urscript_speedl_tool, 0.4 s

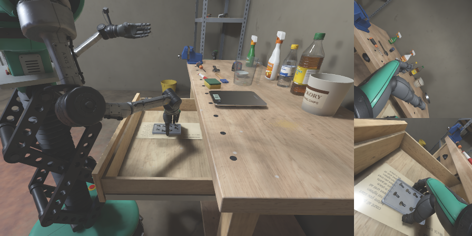R -37 453 751, -3 100 1, 0 -1 100, 80, tips 16 -1 124, 21 94 125, 4 94 125, -13 94 122, -27 91 109. L -193 22 1033, 68 -12 -72, -73 -4 -68, 96, tips 15 12 123, 21 -106 124, 4 -106 125, -13 -107 122, -28 -104 102. Camera 472, 1 47 88, 100 -1 0

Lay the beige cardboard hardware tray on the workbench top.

speedl(in_tool([0.002, 0.000, -0.076, 0.00, 0.21, 0.00]), a=5) # right
rq_move(83) # right
set_thumb([-0.002, 0.003, 0.001]) # right
set_index([0.000, -0.004, 0.001]) # right
set_middle([0.000, -0.005, -0.001]) # right
set_ring([0.000, -0.003, 0.000]) # right
set_little([0.000, -0.003, 0.000]) # right
speedl(in_tool([0.000, 0.000, 0.000, 0.00, 0.00, 0.00]), a=5) # left
rq_move(0) # left
set_thumb([0.000, 0.000, 0.000]) # left
set_index([0.000, 0.000, 0.000]) # left
set_middle([0.000, 0.000, 0.000]) # left
set_ring([0.000, 0.000, 0.000]) # left
set_little([0.000, 0.000, 0.000]) # left
